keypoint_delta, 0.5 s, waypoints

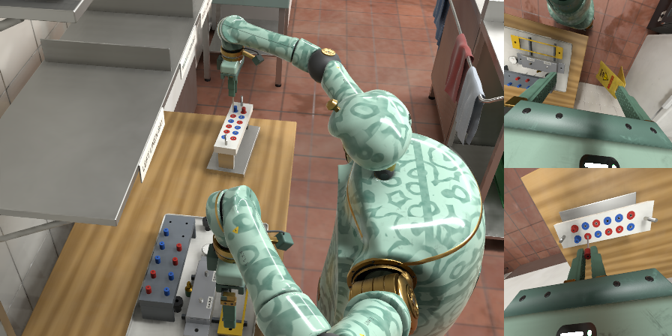R -44 1015 1520, 0 100 0, -21 0 -98, 12. L -18 869 646, 0 100 -1, -11 -1 -99, 110. Base. Camera 1221, 1 66 75, 100 -2 0

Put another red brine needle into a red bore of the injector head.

R500528501497501496499501505 L500500500 B500500500
